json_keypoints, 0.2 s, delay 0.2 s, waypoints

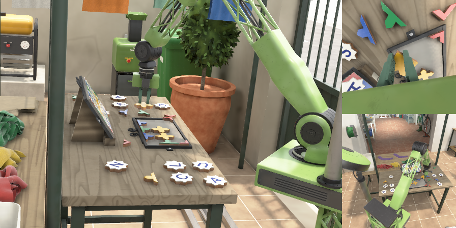R 809 -1 64, 1 0 -100, -82 -57 -1, 21. Base. Camera -397 1800 699, 49 -82 -29, -84 -53 9
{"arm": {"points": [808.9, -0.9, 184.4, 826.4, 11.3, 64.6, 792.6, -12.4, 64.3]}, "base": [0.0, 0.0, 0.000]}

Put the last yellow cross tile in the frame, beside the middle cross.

{"arm": {"points": [741.0, 10.9, 180.5, 751.5, 20.7, 60.4, 730.4, 0.5, 60.5]}, "base": [0.4, -0.2, 0.000]}
